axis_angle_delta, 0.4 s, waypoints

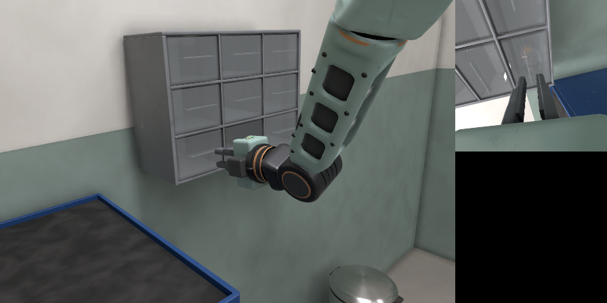R 209 -740 1055, 0 -99 -12, 0 12 -99, 16. Camera 632 -204 1273, -62 -73 -29, -75 66 -4

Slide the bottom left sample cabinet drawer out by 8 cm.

position: -0.1 -5.3 0.2; rotation: -1.00 -0.02 0.00 7.1
